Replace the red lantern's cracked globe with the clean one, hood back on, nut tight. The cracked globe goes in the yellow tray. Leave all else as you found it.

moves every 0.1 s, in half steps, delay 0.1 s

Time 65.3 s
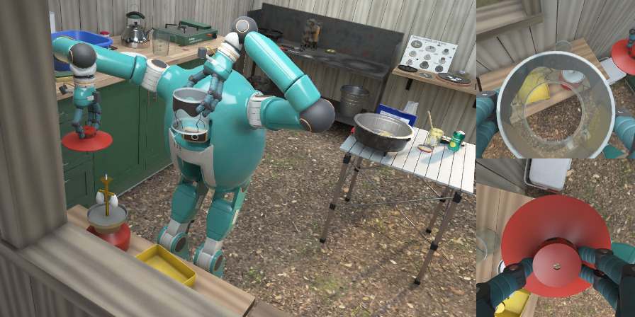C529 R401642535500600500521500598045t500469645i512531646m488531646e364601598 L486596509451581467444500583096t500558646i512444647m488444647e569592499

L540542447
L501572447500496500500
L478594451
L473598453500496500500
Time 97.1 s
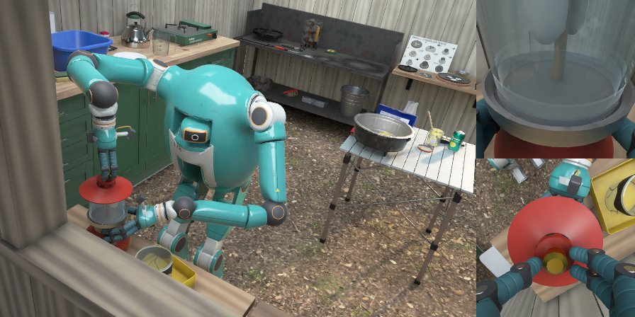C529 R426655497500600500564500424030t500476646i512523646m488523647e390602563 L426703498405526483482500598078t500547645i512456647m488446647e555693523

R500500500501392498500 Lt500475497i500522497m500520500
R500502500501394498500 Lt500475496i500522497m500519499
R501500498500392500500e498510499 Li500522497
R501500498500392500500
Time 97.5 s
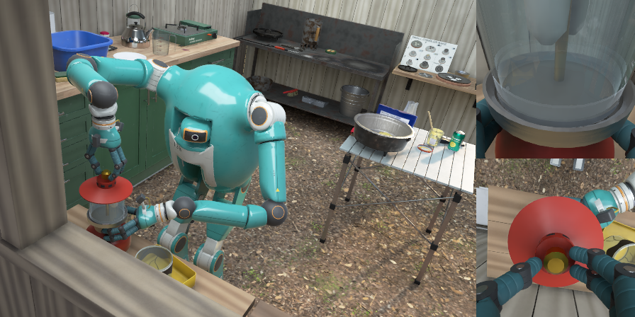C529 R426655497501600500598500482030t500476646i512523646m488523647e389605562 L426703498405526483482501598077t500546646i512457647m488448647e555693523

R501500498500392500500e501504498
R501500498501392498500
R500500500501392498500
R500502500500394500500e498508499
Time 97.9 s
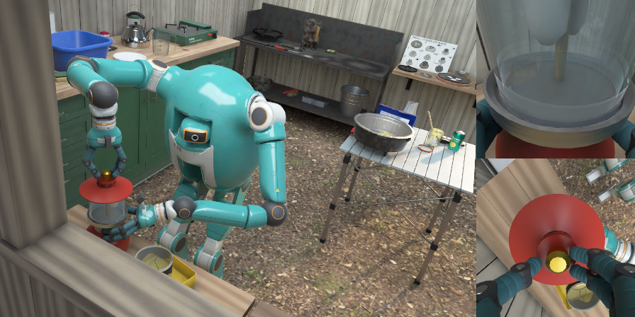C529 R426655497500600500576499566030t500476646i512523646m488523647e389607562 L426703498405526483482501598076t500546646i512457647m488449647e555694523

R501500498498394499500
R501498498498392499500t500505500i500496501m500495500
R502500501500392500500t500506500e501504498
R502502501500400500500t500506500i500495500m500495500
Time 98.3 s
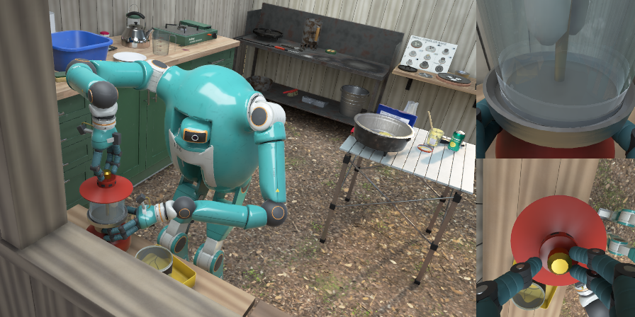C529 R426654497500600500507500600026t500478646i512522647m488522647e389608561 L426703498405526483482501598076t500547646i512457647m488449647e555694523

R501500498500438500500t500506499i500500499m500500499
R499502497500476500500t500506499m500501499
Ri500495499m500495499
R498500499t500512495i500486496m500486496
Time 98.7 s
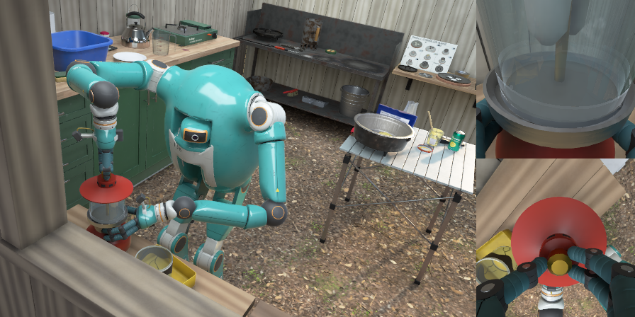C529 R427655497500600500469500595020t500484646i512522647m488522647e389609561 L426703498405526483482501598076t500547646i512458647m488449647e555694523

R498500499500502500500t500520490i500480493m500479493
R498500499500516500500t500523488i500479492m500478492
R498500499500536500500
R496500499500566500500
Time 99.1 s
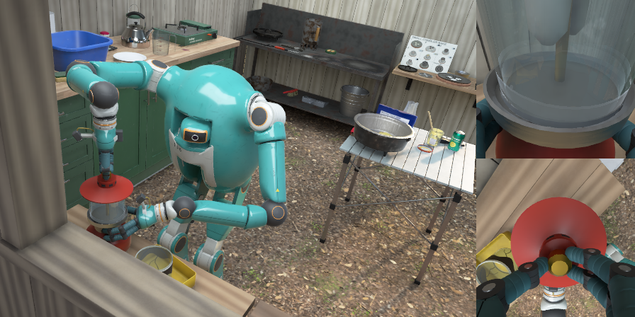C529 R426655497500600500481500598016t500485645i512519646m488519647e389609561 L426703498405526483482501598076t500547646i512458647m488449647e555694523

R496500500500592500500t500517492i500485495m500484494e499488504
R496500500500606500500t500516493i500486496m500485495
R496500500500608500500t500518491i500484495m500483494
R497500503500608500500t500521490i500482494m500481493
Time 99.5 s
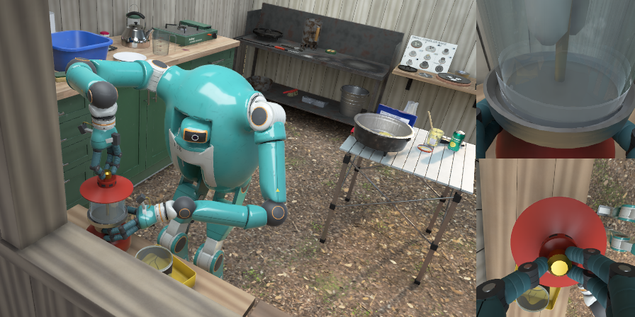C529 R426655497500600500542500591017t500485645i512519647m488519647e389607562 L426703498405526483482501598076t500547646i512458647m488449647e555694523

R497500503501608503500t500523488i500480492m500479492e501488503
R499500504502608501500i500481492
R499500504500608500500
R499500504499608502500e498486506
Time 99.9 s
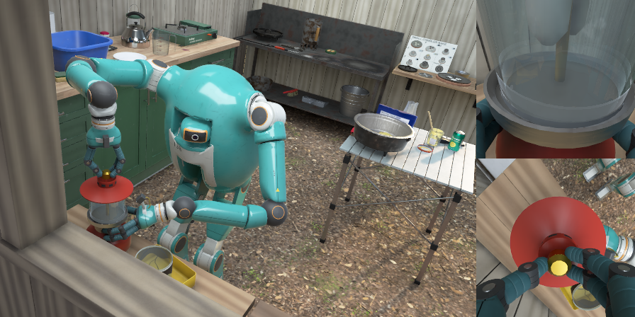C529 R425655498501600500597499523016t500485645i512518646m488519647e388606563 L426703498405526483482501598076t500547646i512458647m488449647e555693523

R501500503499606502500
R501500503500610500500
R501498503500610500500e501488503
R504498501502610501500
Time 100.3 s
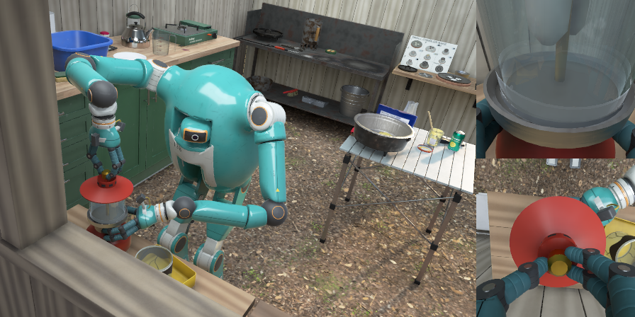C529 R426655499501600500585499447016t500485645i512518646m488519647e388603564 L426703498405526483482501598076t500547646i512458647m488449647e555693523

R504500501502608501500t500518492i500486495m500484494
R504500501499606502500t500516493i500487496m500485495e504484501
R504498500499608502500
R504500500500610500500
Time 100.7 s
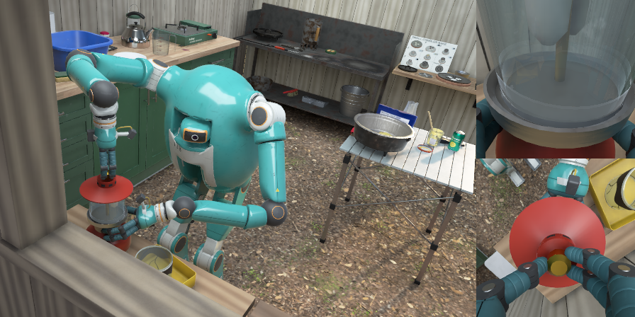C529 R426655499500600500522500402017t500484645i512518647m488519647e389600564 L426703498405526483482501598076t500547646i512458647m488449647e555694523

R505500498500608500500t500519491i500485495m500484494e508484501
R505500498500608500500t500522489i500483494m500482493
R506500496500608500500t500524488i500482493m500480492
R503500497502608501500e509486499
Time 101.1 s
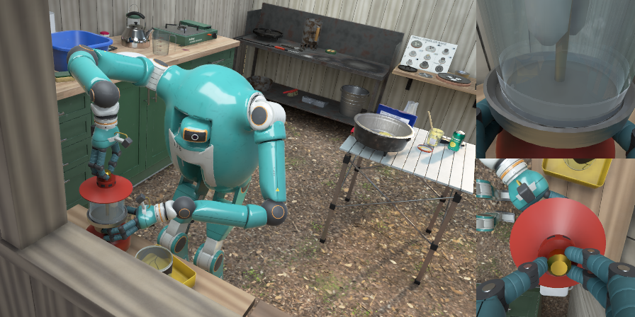C529 R427655499500600500446500416017t500484645i512518647m488519647e390598564 L426703498405526483482501598076t500547646i512458647m488449647e555693523

R503498497502610501500
R504498495500608500500
R502498494500608500500e510482502
R500498494500608500500
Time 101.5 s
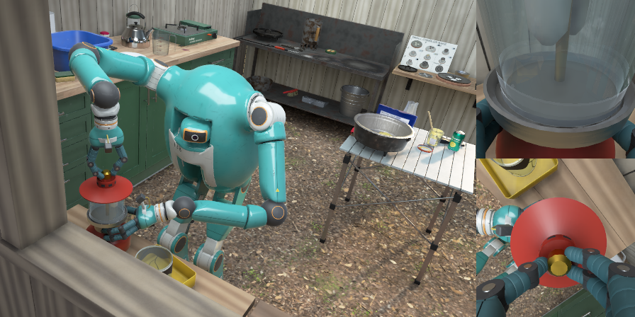C529 R427655498500600500402500481016t500484645i512518647m488519647e392594564 L426703498405526483482501598076t500547646i512458647m488449647e555693523

R500500496499608502500
R500498496499608502500
R498498495500602500500t500518492i500486495m500485495e510482502
R497498497500568500500t500506498i500495499m500495499
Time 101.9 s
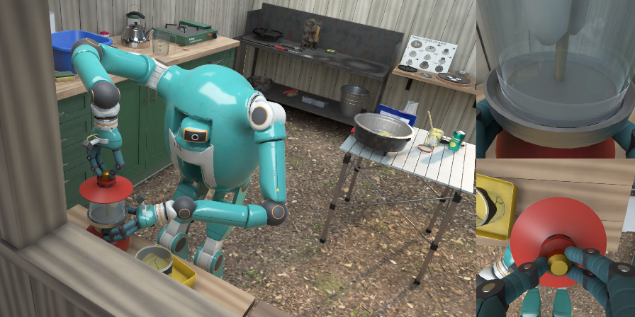C529 R427655498500600500416500555017t500484645i512518647m488519647e394591564 L426703498405526483482501598076t500547646i512458647m488449647e555693523

R499498497500532500500t500499500i500501500m500501500
Rt500498500i500502500m500502500
Rt500497500i500503500m500503500
R498500499500500500500t500496499i500504499m500503499
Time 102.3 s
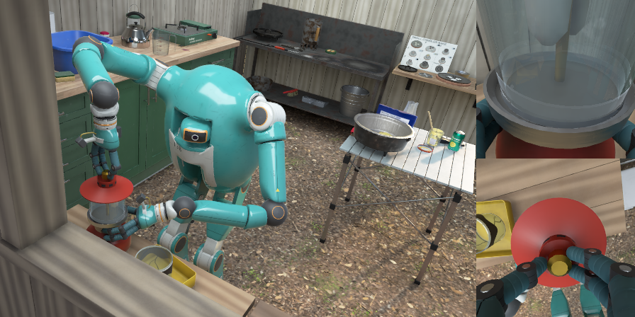C529 R427655497500600500425500566022t500482646i512521647m488522647e394590564 L426703498405526483482501598076t500547646i512458647m488449647e555694523

Rt500494499i500504499m500504499
R500502500t500495500i500502500
R500502500500496500500m500499500
R499500502500484500500m500499500
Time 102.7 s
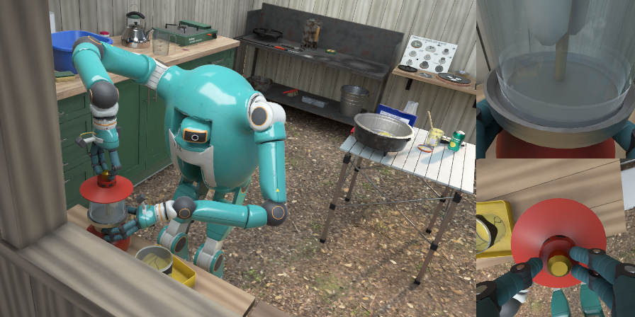C529 R427655497500600500424500566031t500476645i512524647m488525646e394591564 L426703498405526483482501598076t500547646i512458647m488449647e555694523

R498500506500466500500m500498500
R499500504500436500500
R499502502500408500500e492514499
R500500500500394500500
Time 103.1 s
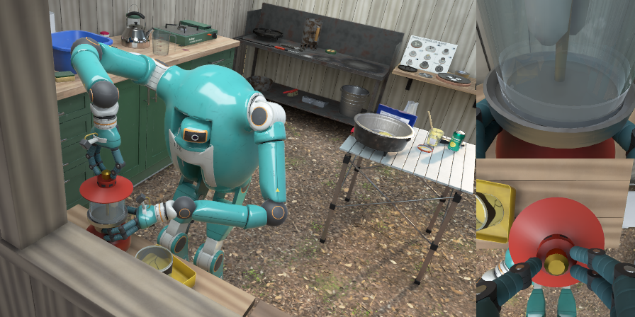C529 R427655498500600500404500527030t500476645i512524647m488524646e392593565 L426703498405526483482501598076t500547646i512458647m488449647e555694523

R500500500500390500500
R500502500501392498500e494514498
R500500500501392498500
R500500500501390498500
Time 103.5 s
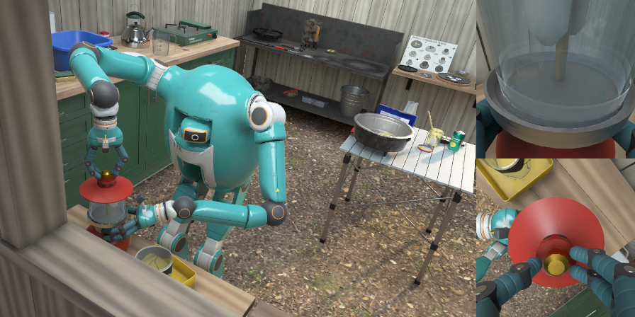C529 R427655498500600500409500458030t500476645i512524647m488523646e391595564 L426703498405526483482501598076t500547646i512458647m488449647e555694523

R500502500500392500500e494514498
R498500499500392500500
R498498499498392499500
R500500500501390498500e496512499
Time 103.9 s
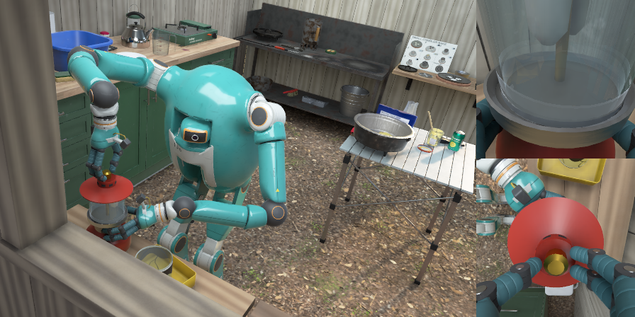C529 R426655498500600500476500403030t500476645i512524647m488523646e390599564 L426703498405526483482501598076t500547646i512458647m488449647e555694523

R500502500501390498500
R501500498500392500500
R498500499500392500500e498510499
R500500500500390500500
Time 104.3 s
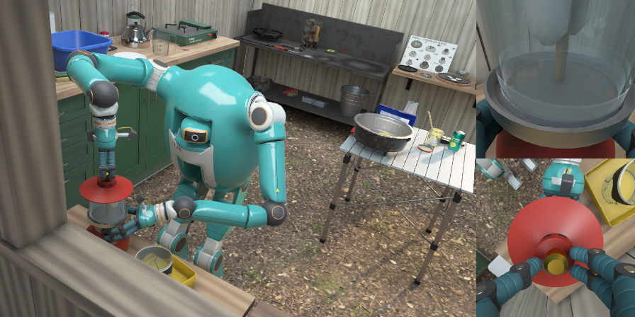C529 R426655498500600500553500415030t500476645i512524647m488523646e389602563 L426703498405526483482501598076t500547646i512458647m488449647e555693523

R501500498500392500500
R499504497500390500500e500510496
R499500497501392498500
R498498499501392498500
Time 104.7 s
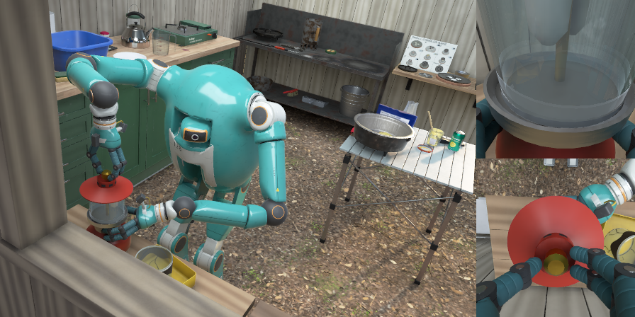C529 R426655498500600500595500469030t500476645i512524647m488523646e389604563 L426703498405526483482501598076t500547646i512458647m488449647e555693523

R500500500500392500500
R501502498500392500500e501506498
R501502498500390500500
R501500498500392500500
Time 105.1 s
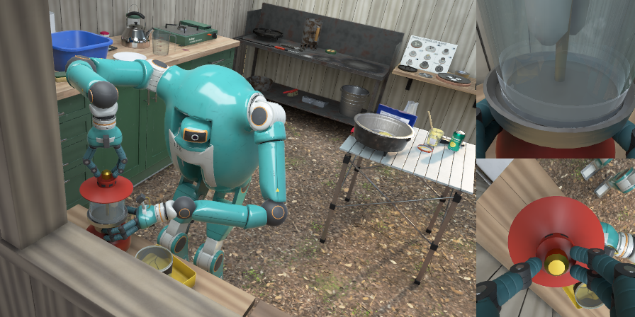C529 R426655498500600500588500547030t500476645i512524647m488523646e389606562 L426703498405526483482501598076t500547646i512458647m488449647e555694523

R501500498501392498500
R503500499501392498500e500504500
R503502499498392499500t500504500i500495500m500496500
R500500500498392499500t500505500
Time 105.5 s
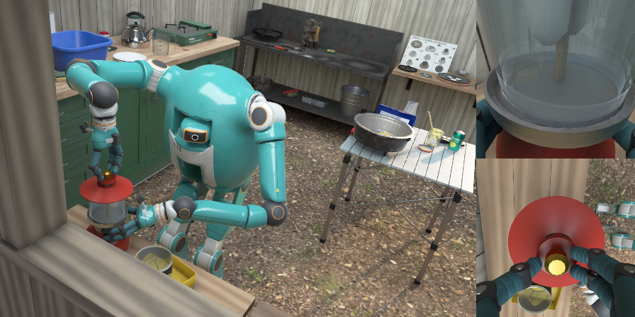C529 R426655498500600500519500598029t500477645i512523647m488523646e389608562 L426703498405526483482501598076t500547646i512458647m488449647e555693523

R500500500500398500500t500505500i500494500m500496500
R501500498500434500500t500505500i500494500m500496500
Rt500499500i500494500m500496500
R500500500i500499499m500496500
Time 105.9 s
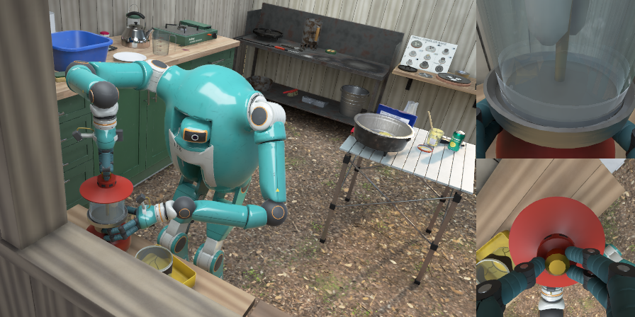C529 R426655498500600500470500595020t500480646i512518647m488519647e389610562 L426703498405526483482501598076t500547646i512458647m488449647e555694523

R500500500500500500500t500509497i500493497m500494498
R501500498500502500500t500520492i500486494m500488495
R501500498500516500500t500526488i500480492m500483492e502492501
R500500500500534500500m500483493
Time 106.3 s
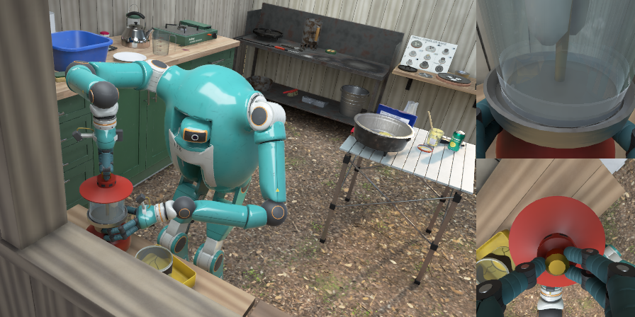C529 R426655498500600500475500597017t500482645i512517646m488517646e389609562 L426703498405526483482501598076t500547646i512458647m488449647e555693523

R500498500500566500500t500523489i500480492m500483493
R500498500500592500500
R499498502500604500500i500481492e499488502
R501498503500608500500
